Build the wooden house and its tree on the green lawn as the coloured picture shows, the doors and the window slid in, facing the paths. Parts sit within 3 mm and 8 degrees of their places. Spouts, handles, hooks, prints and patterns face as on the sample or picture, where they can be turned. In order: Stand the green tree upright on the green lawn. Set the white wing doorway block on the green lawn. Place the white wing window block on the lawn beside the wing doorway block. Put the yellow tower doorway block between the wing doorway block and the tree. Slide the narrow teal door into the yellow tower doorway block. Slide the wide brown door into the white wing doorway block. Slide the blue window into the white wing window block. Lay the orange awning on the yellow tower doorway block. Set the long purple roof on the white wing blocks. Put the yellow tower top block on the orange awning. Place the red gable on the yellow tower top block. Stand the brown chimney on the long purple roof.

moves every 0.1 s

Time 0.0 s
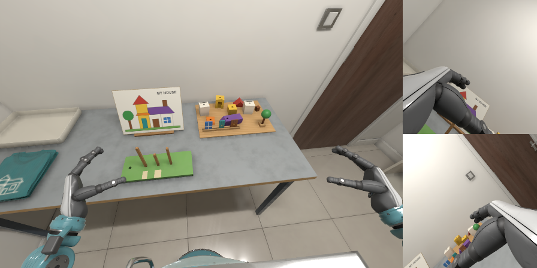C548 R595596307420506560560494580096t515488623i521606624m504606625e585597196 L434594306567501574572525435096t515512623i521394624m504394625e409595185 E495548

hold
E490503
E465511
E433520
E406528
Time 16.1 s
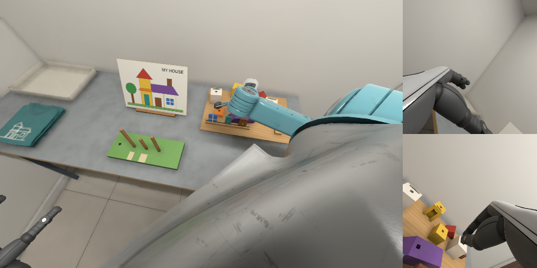C558 R548613363533590528530462587000t515541624i517552626m506544570e591589299 L404591261515501599596525485096t515512623i521394624m504394625e448592146 E462558

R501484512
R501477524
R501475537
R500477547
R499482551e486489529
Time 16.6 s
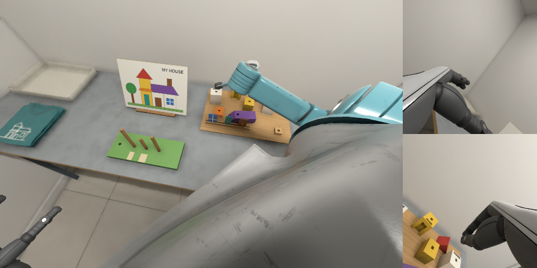C558 R548602378533590528530462587000t515540625i517551626m506544569e587587309 L404591261515501599596525485096t515512623i521394624m504394625e448592146 E462558

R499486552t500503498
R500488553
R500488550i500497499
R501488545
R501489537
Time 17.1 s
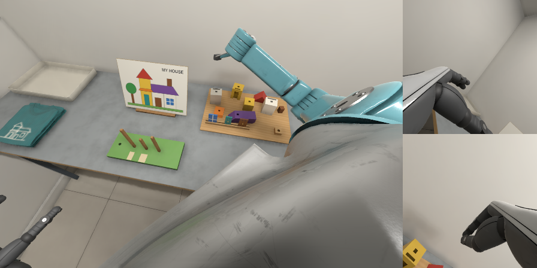C558 R548596402533590527530462588000t515540624i517551626m506544569e577581322 L404591261515501599596525485096t515512623i521394624m504394625e448592146 E462558

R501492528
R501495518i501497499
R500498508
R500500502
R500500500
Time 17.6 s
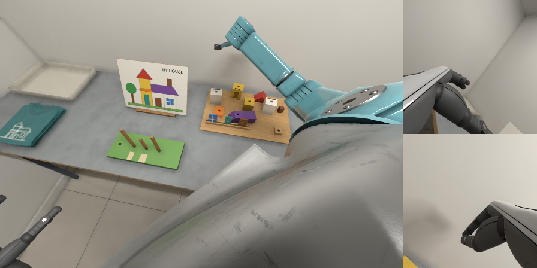C558 R549593413533590528530462588000t515540624i517551626m506544569e573579326 L404591261515501599596525485096t515512623i521394624m504394625e448592146 E462558

hold
R505499495500499501500t500499500i500501500
R513496486499498502500t500486502i498516503m500500502
R524497477497495506500t500470501i498532501m500500505
R533501470494490510500t500468500i498532500m500500505
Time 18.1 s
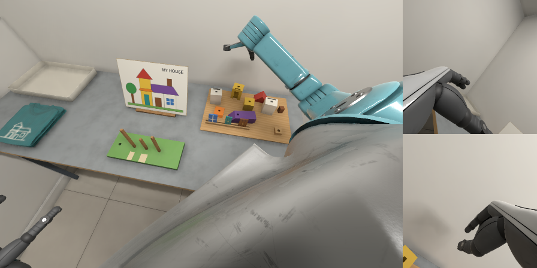C558 R556592406526593527527466590022t515521626i516572628m506544572e582579321 L404591261515501599596525485096t515512623i521394624m504394625e448592146 E462558

R537505466491486513500i499523498m500499503
R539508465489484514500t500490499m500500502
R542513466487483515500i500503499m500500501
R545517468486482514500
R545519469486481513500
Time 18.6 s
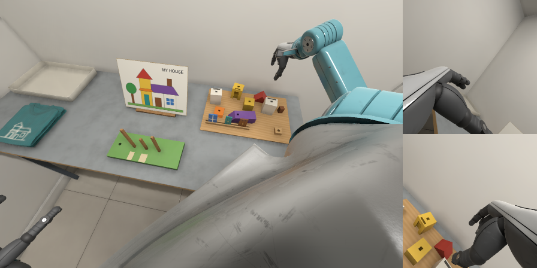C558 R576599387495599509502491600045t515505624i515588626m506543574e601580298 L404591261515501599596525485096t515512623i521394624m504394625e448591146 E462558

R544520470485480512500t500501500
R542521471484479511500
R541520472483478510500
R541519471483477509500
R541517471483477507500
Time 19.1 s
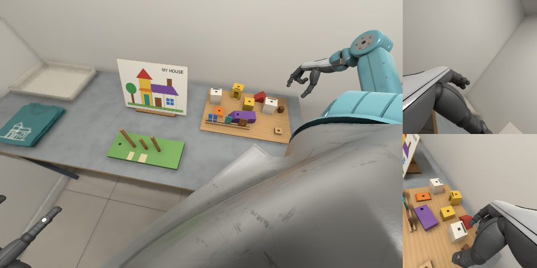C558 R598609370479594474463517591044t515506624i515588626m506544574e606575293 L404591261515501599596525485096t515512623i521394624m504394625e448592146 E462558

R540515471483478506500
R536513473485481504500
R531511476489485502500
R525508481494491501500
R517506487497496500500
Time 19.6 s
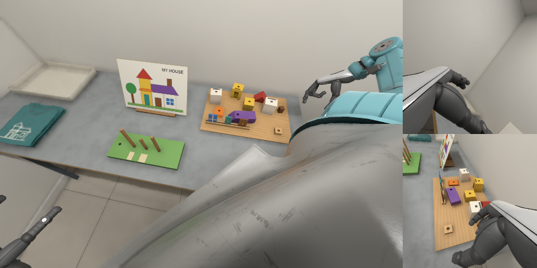C558 R615615357483586451439530573044t515506624i515588626m506544574e608565302 L404591261515501599596525485096t515512623i521394624m504394625e448592146 E462558

R508503493
hold
hold
R496503494t500499500i500501500
R492508485
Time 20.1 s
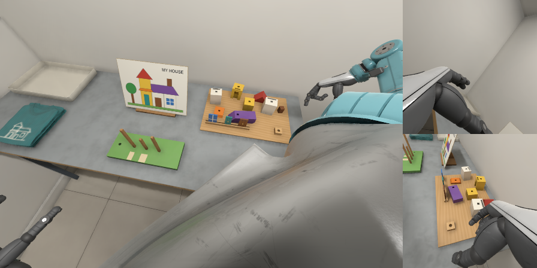C558 R615615355484585451439531573044t515506624i515588626m506544574e609565300 L404591261515501599596525485096t515512623i521394624m504394625e448592146 E462558

R488521476500499501500
R486532470501498503500
R486537465502497508500
R489536461503497512500
R494531456503496513500
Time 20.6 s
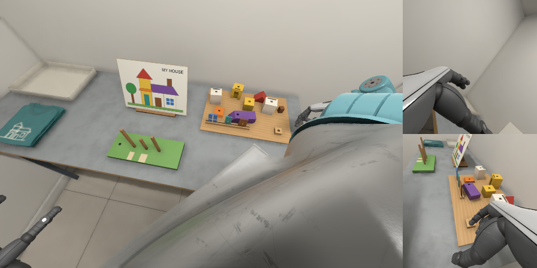C558 R608633336475584452432520571045t515506624i515588626m506544574e607578284 L404591261515501599596525485096t515512623i521394624m504394625e448592146 E462558

R499524452502496513500
R504519449501496513500e501503473
R507516449501496513500e504497477
R509513453500497511500e504495483
R509510459500498509500e505494488
